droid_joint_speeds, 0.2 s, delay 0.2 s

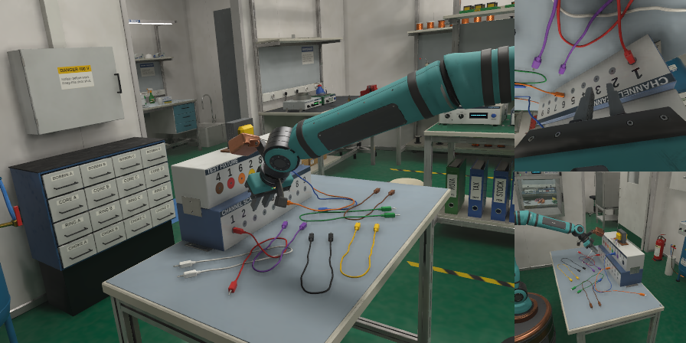R joints -12 -6 117 -32 37 51, 700 65 109, 61 -20 -77, 31 95 1, 24. Camera -41 804 481, 68 -68 -26, -72 -69 -9

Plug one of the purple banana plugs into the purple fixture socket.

[0.21, 0.22, -0.23, 0.18, 0.60, 0.68, 0.79]
